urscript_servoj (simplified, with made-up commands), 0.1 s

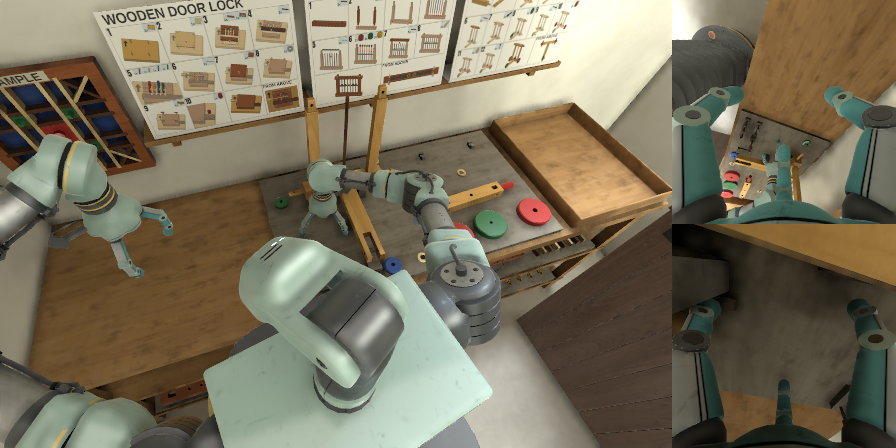R joints 60 33 -77 77 94 -95 -83, 551 -231 850, 3 -1 -100, -91 42 -3, 142, tips 0 -82 146, 71 41 146, -72 41 146. L joints 104 45 -90 106 -119 119 66, 473 228 1169, 0 0 -100, 71 70 0, 100, tips 0 58 147, 50 -29 147, -50 -29 147. Torso joints 476. Base. Camera -26 47 1780, 49 -28 -83, -47 -88 2
right: servoj([1.0488, 0.5840, -1.3501, 1.3497, 1.6320, -1.6593, -1.4455])
right: rq_move(0)
right: set_thumb([0.000, -0.082, 0.146])
right: set_index([0.071, 0.041, 0.146])
right: set_middle([-0.072, 0.041, 0.146])
left: servoj([1.8127, 0.7905, -1.5700, 1.8526, -2.0699, 2.0848, 1.1480])
left: rq_move(75)
left: set_thumb([0.000, 0.058, 0.147])
left: set_index([0.050, -0.029, 0.147])
left: set_middle([-0.050, -0.029, 0.147])
set_torso([0.476])
set_base([0.000, 0.000, 0.0000])

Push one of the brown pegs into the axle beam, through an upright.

right: servoj([1.0453, 0.5694, -1.3441, 1.3084, 1.6237, -1.6454, -1.4781])
right: set_thumb([0.000, -0.083, 0.147])
right: set_middle([-0.072, 0.042, 0.146])
left: set_thumb([0.000, 0.059, 0.147])
left: set_middle([-0.051, -0.029, 0.147])
set_base([0.000, 0.000, -0.0002])
